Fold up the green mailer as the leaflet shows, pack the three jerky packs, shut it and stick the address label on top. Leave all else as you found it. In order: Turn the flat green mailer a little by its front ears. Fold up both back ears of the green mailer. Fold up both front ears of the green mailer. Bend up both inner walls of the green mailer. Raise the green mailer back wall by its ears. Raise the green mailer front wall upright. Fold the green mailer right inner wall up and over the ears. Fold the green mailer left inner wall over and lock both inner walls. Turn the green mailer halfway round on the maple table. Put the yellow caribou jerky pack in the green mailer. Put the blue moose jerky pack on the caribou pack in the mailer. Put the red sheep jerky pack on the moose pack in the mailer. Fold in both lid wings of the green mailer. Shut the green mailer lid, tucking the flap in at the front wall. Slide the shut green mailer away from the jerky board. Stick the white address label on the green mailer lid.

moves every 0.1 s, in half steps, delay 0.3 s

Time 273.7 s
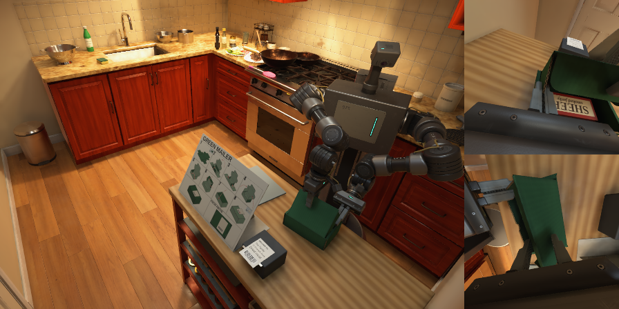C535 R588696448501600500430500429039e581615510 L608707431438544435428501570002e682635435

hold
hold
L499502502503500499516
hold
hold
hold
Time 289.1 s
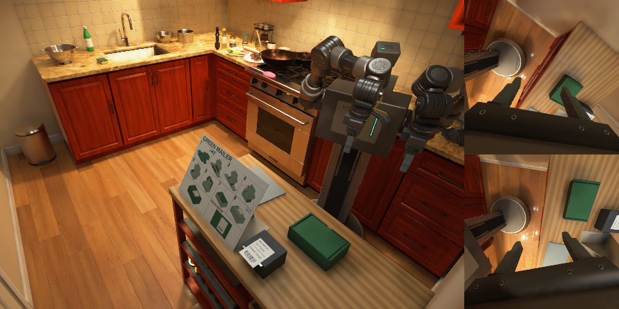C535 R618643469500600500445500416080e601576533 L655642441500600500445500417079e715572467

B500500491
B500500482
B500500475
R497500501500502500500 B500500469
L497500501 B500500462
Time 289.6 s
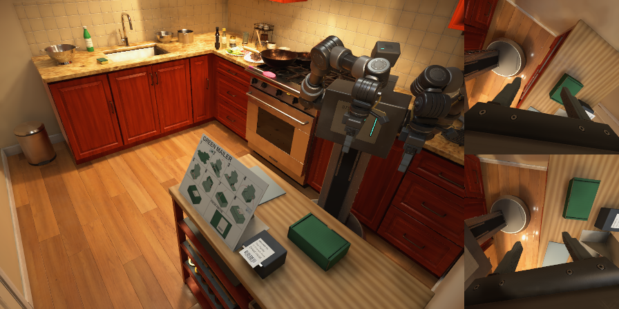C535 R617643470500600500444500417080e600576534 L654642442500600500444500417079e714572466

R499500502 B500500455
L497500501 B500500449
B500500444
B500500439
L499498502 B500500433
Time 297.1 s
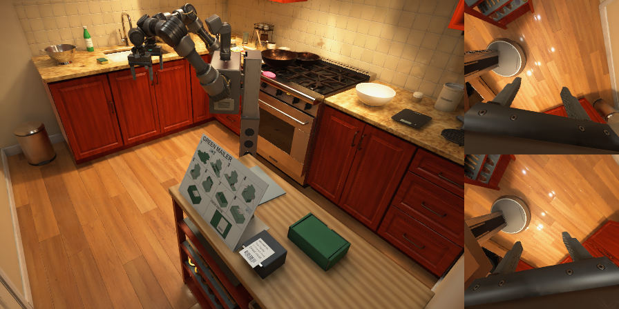C535 R387643660500600499400500499080e430577710 L385642613500600500400500499079e439572578

B575505566
B573505564
B570505562
B569505560
B566504556
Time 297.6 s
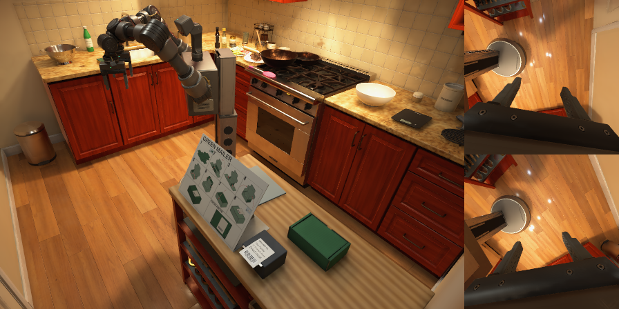C535 R356643630500600500403500476080e391577691 L365642584500600500403500477079e427572563

B562504553
B560504553
B557503549
B553503544
B550503543
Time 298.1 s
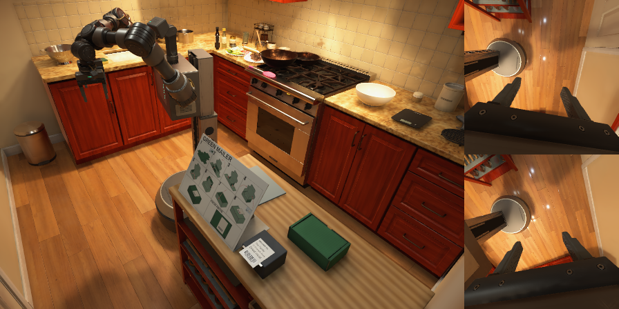C535 R332643591500600500411500454080e349577655 L351642549500600500411500454079e416572541

B545503539
R503498503 L503498503 B542502535
B537502529
B532502525
B528501521
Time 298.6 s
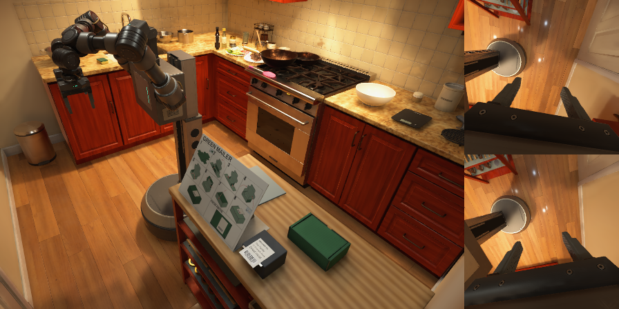C535 R323643564500600500419500441080e331577633 L348642525500600500419500441079e413572529

L501498503 B523501515
R501498504500502500500 B519501513
B514501510
B509501506
hold
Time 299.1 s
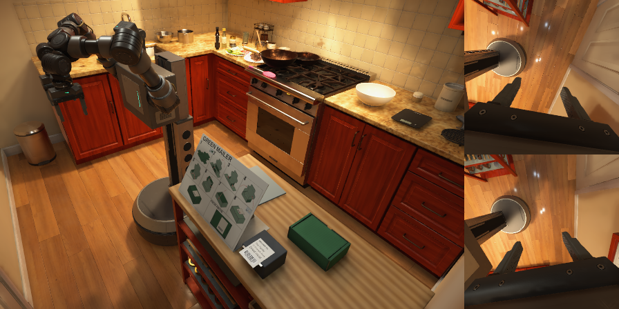C535 R318643547500600500425500434080e319576615 L347642511500600500425500434079e411572520

hold
hold
R502500501
hold
hold
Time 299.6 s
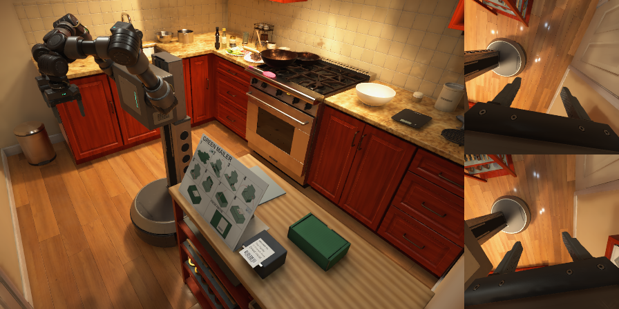C535 R317643544500600500425500434080e316577611 L346642508500600500425500433079e410572517

L498500499
hold
hold
hold
hold
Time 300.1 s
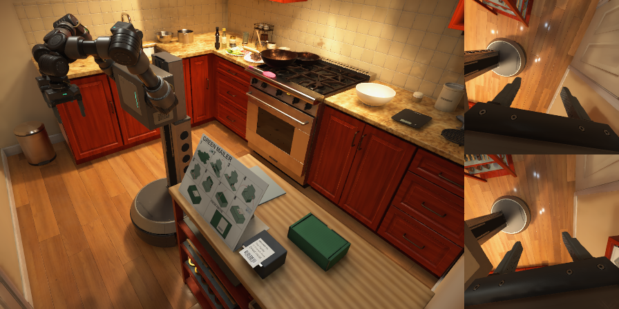C535 R317643544500600500425500433080e316577610 L346642508500600500426500433079e410572517

B501500501
B503500503
B507500506
B512500510
B517500513
B522500516
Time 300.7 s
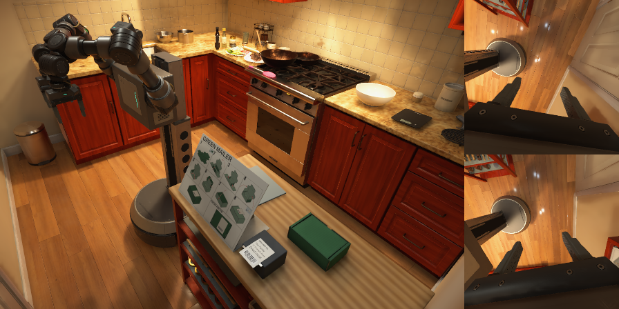C535 R317643543500600500426500433080e316577609 L347641507500600500426500432079e411572517

B526500519
B531500523
B535500526
L501500498 B539500531
B543501537
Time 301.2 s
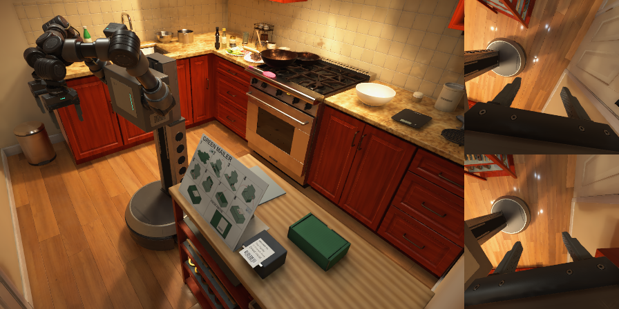C535 R317643529500600500432500427080e310577597 L349642496500600500432500427079e412572512

R501502496 B546501541
B550501543
B554501547
L500500500 B558502553
B560502558
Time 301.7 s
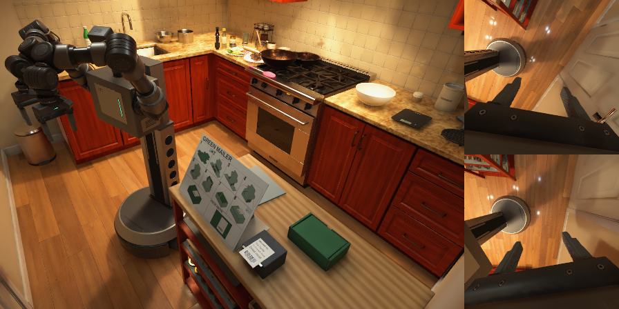C535 R316643503500600500442500418080e301577570 L352642474500600500442500418079e413572499

B563503560
B566503562
L504500499 B568504564
B570504566
B572504567
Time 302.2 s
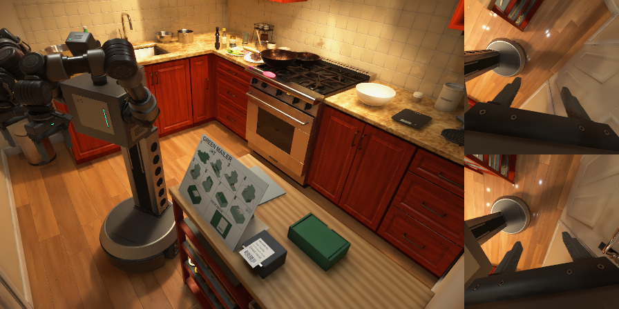C535 R322643465501600500460500408080e294577530 L363642445500600500460500408079e417572482

R503500499 B573504568
B576505572
B577505573
B577505572
B578506573
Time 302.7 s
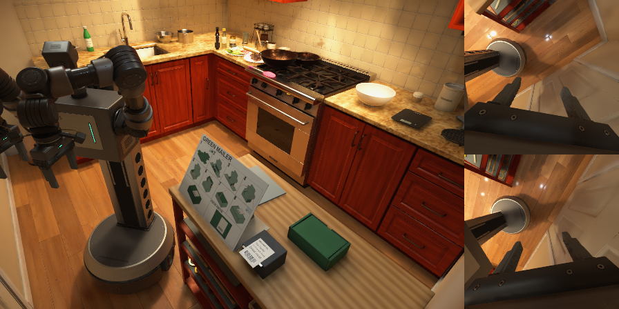C535 R339643424501600500483500401080e296577480 L385641414500600500484500401079e428572463

B577506572
B578506571
B577505570
B578506571
B577506571
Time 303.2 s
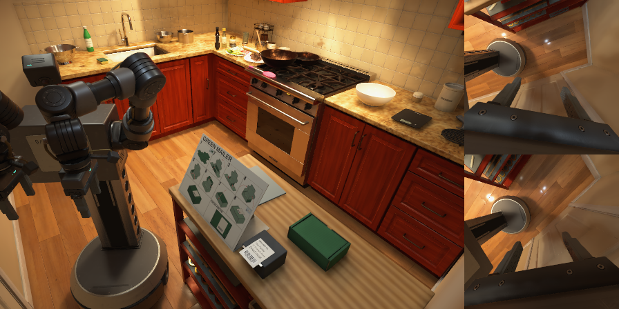C535 R370643385500600500510500401080e313577427 L416642387500600500511500401079e444572446

B574505568
B574505567
R501498503 B571505565
B570505563
B568505561
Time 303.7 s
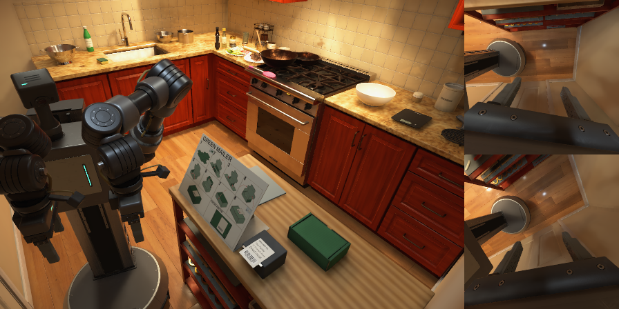C535 R413643353500600501538500408080e350577374 L456642368500600500539500408079e468572432

B565504558
B561504554
B559503552
B556503549
L497498501 B553503545
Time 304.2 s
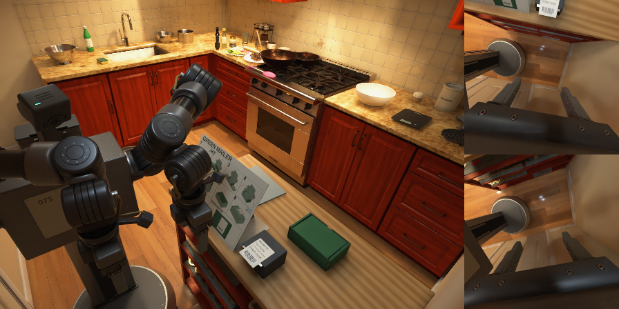C535 R449643338500600501557500418080e379577348 L488642363500600500557500418079e485572428

B549502542
B545502538
R496498501 B542502535
L497500501 B537501531
B533501526
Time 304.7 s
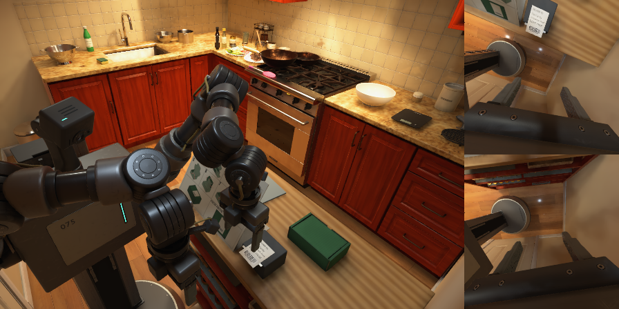C535 R482643332500600500571500429080e413577329 L517642363500600500571500430079e501572427

B529501524
L498498499 B525500520
B520500514
B515500512
B511500510
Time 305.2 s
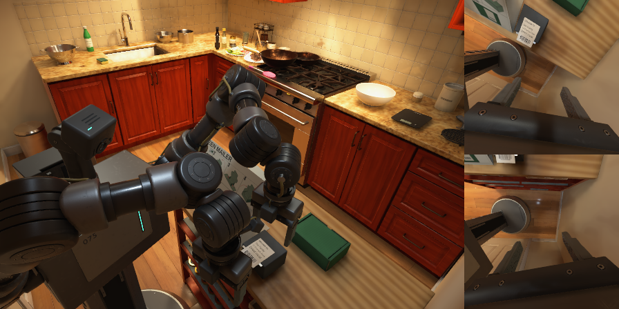C535 R504643331500600500579500438080e437577319 L535642366500600500579500439079e513572428

B506500506
L497498501 B502500505
B500500514
B500500528
B500500542
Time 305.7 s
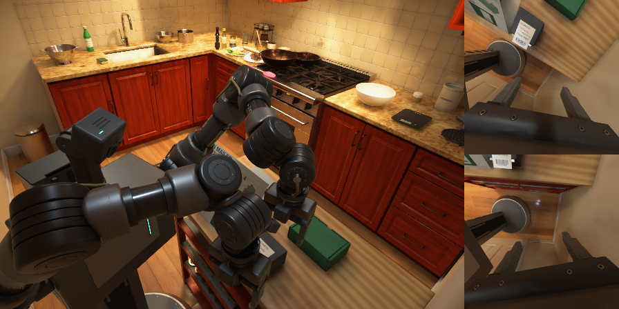C535 R511643330500600500581500441080e446577316 L540642366500600500581500441079e517572427

L503500505 B500500554
R503500505 L503500505 B500500564
L499500504 B499500571
B499500576
B500500577
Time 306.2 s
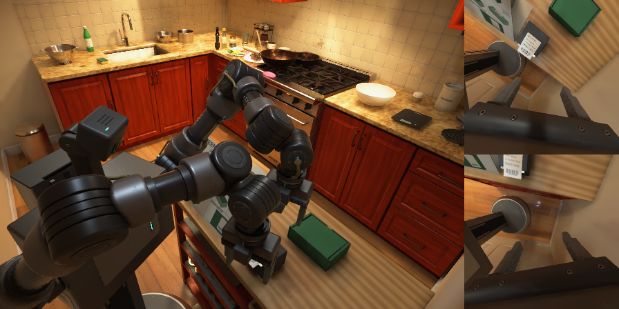C535 R519643347500600501589500454080e458577322 L543642387500600500589500455079e511572443

R499500502 L499500502 B500500573
B499500567
B499500559
B500500546
R497498495 B500500533
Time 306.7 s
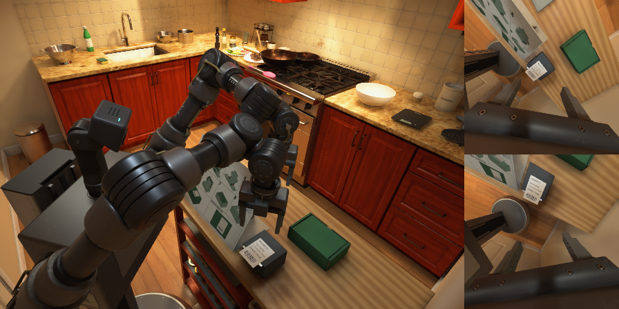C535 R527643375500600500597500477080e472577335 L540642420500600500597500478079e497572464

L502498494 B500500518
hold
L500500494
R499500496
hold
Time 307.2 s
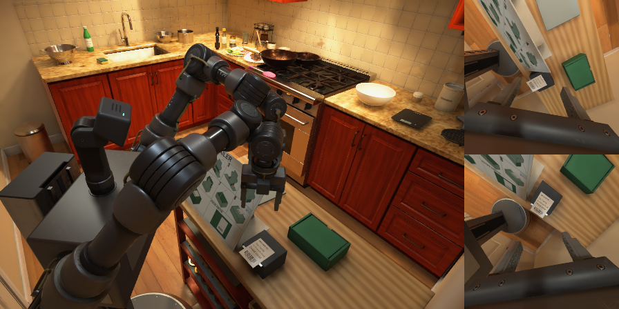C535 R528643390500600500599500490080e480577344 L535642436500600500600500490079e485572477

R499500502
hold
hold
hold
B499500500
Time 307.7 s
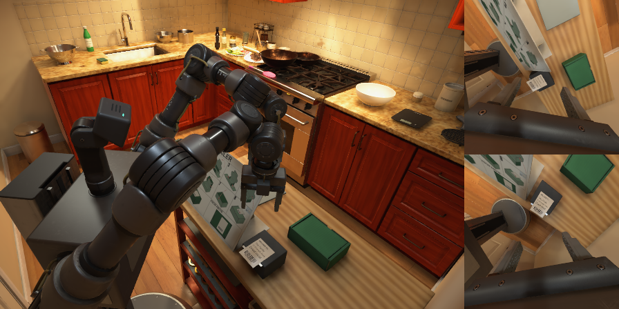C535 R528643390500600500599500490080e480577344 L535642435500600500600500490079e485572476

B492500500
B481500500
B476500501
B483500503
hold
hold
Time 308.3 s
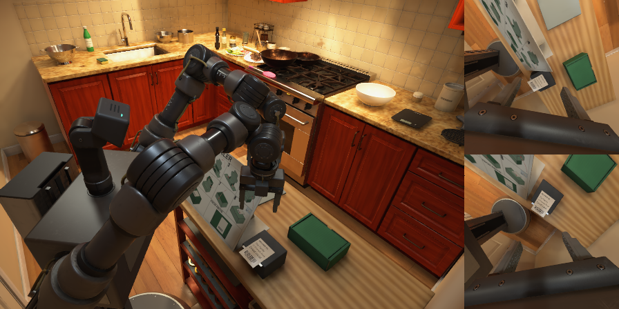C535 R526644389499600500599501489080e476577344 L533642435499600500599501490079e482572476

hold
hold
hold
hold
hold
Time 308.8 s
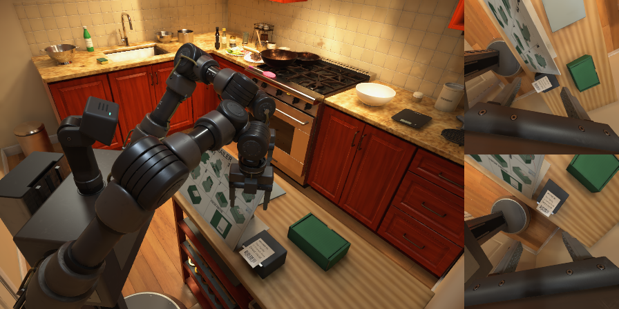C535 R521643391499600500599501490080e472577345 L528642437499600500600501490079e477572478

hold
hold
hold
R497498497506490489460
R501500496514478477460
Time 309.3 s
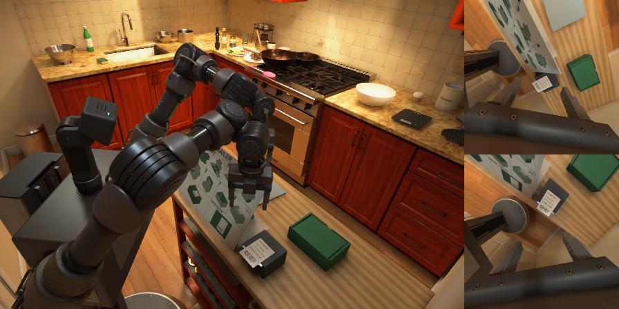C535 R520643391500600500599500490080e472577345 L527642436500600500600500490079e477572477

R505500491521466467460
R508500490528458461461
R504498493529456457500
R504498495529454455500
R503506497529454457500e504532379
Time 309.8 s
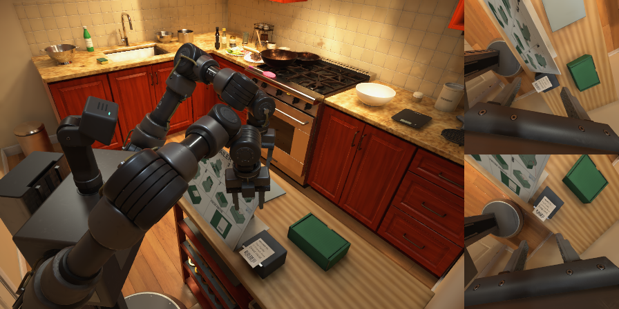C535 R521643390513599509599487503049e474576331 L527642436500600500600500490079e477572477

R506522496529454457500
R506554494529456457500
R507582492531454457500
R507604492528454459500
R507616492529456457500e549680396
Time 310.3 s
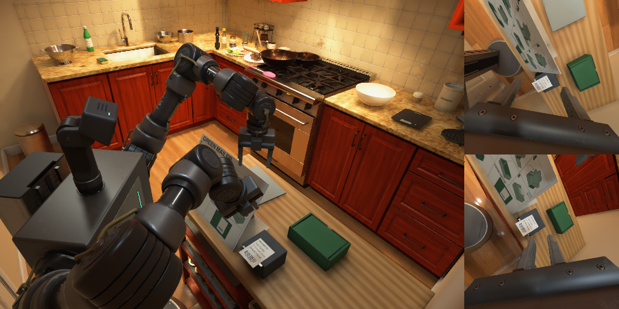C535 R522645389538582543578446532024e476582299 L527642436500600500600500490079e477572477

R504622493529456457500e533708399
R505620491529456457500e511718415
R505602491525462462500
R504582493520470471500
R501546498512482483500
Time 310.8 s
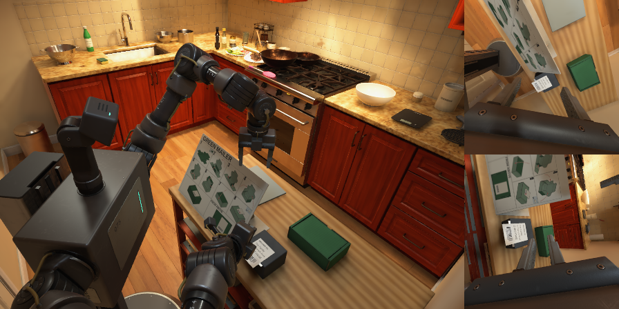C535 R524670387539550577537415537024e487622273 L527642436500600500600500490079e477572477

R500518500504494493500
hold
hold
hold
hold
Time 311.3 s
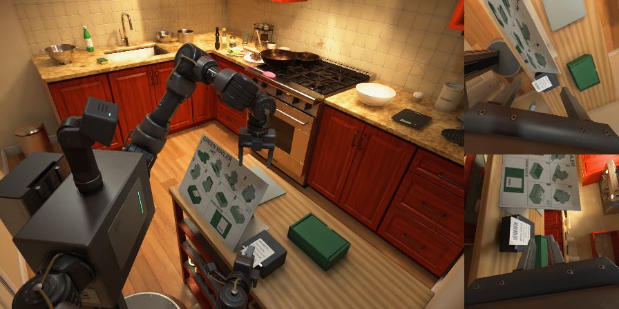C535 R524687385530531590509405529024e485651264 L527642436500600500600500490079e477572477

hold
R499500502
hold
hold
R498514499505500497500
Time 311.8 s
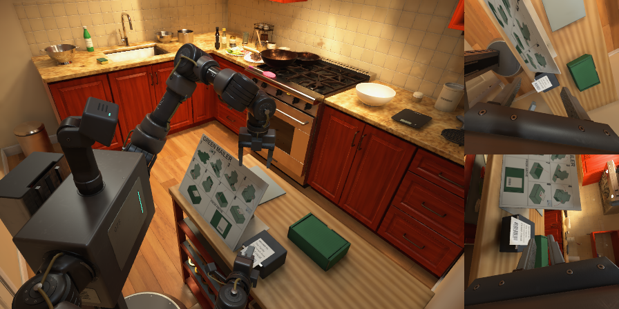C535 R524687386530531590510405529024e485652264 L527642436500600500600500490079e477572477

R497532497509500497500
R496550494514500496500
R496558492519500494500
R494566492521500492500e478584497
R494562494521500494500e479576501
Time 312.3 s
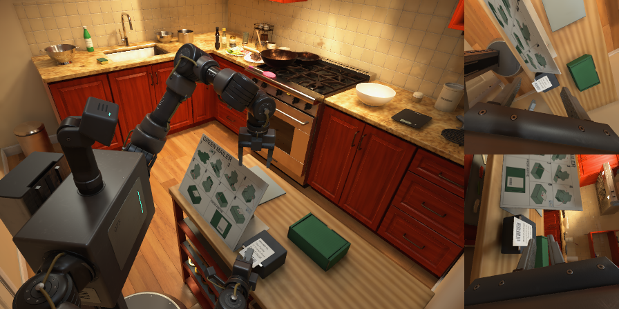C535 R524691385530526592508404525024e485656263 L527642436500600500600500490079e477572477

R497556501517500493500
R501548511515500494500
R509532530509500497500
R515516545
R516506547
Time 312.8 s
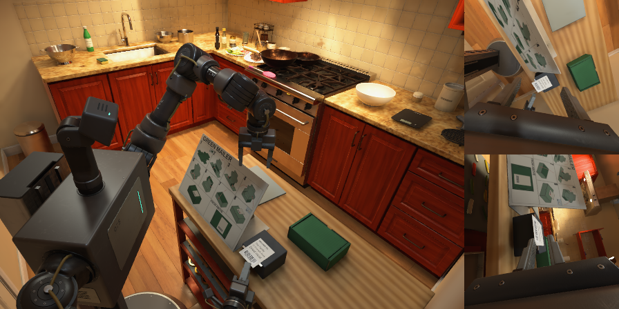C535 R523707385531509595502400509024e480676263 L527642436500600500600500490079e477572477

R512502540
R505500523
hold
hold
R501500498502500501500
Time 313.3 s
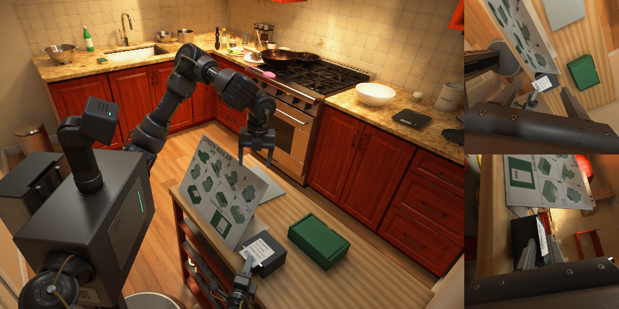C535 R526710395531506595502400506024e484684272 L527642436500600500600500490079e477572477

hold
hold
R500500500500500500476 L500500500500500500460
L500500500500500500460
L500500500500500500460
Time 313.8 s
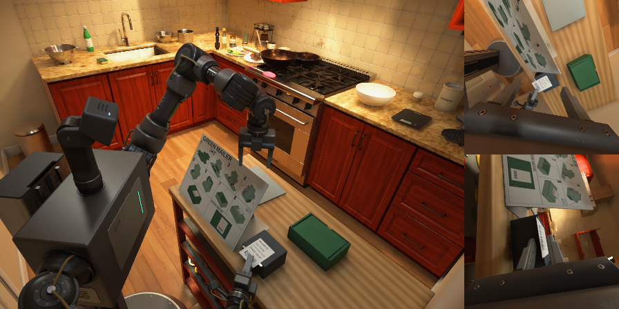C535 R526710395531505595502400505024e484684273 L527642436500600500600500490079e477572477

L500500500500500500460
L500500500500500500470
hold
hold
hold
